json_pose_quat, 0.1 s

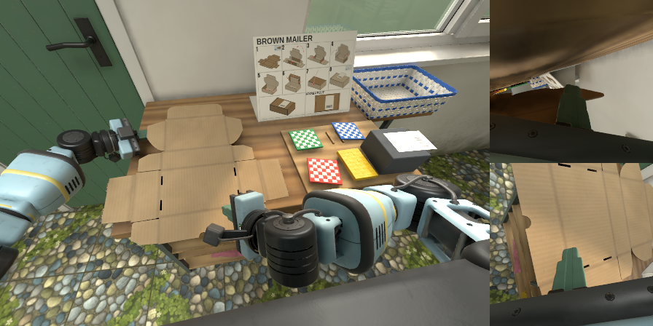R 407 -10 62, 66 38 -65, 71 -1 71, 0. L 730 184 48, 45 -85 -28, 83 29 48, 0. Base. Head -10 50. Camera 207 -14 473, 63 -11 -77, -18 -98 0
{"right": {"position": [0.407, -0.010, 0.062], "rotation": [0.139, 0.590, 0.691, 0.393], "gripper": 0.000}, "left": {"position": [0.730, 0.184, 0.048], "rotation": [0.575, 0.574, 0.559, -0.165], "gripper": 0.000}, "base": [0.000, 0.000, 0.000], "head": [-0.178, 0.881]}

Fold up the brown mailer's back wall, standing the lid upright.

{"right": {"position": [0.413, -0.003, 0.060], "rotation": [0.113, 0.631, 0.642, 0.421], "gripper": 0.040}, "head": [-0.177, 0.878]}
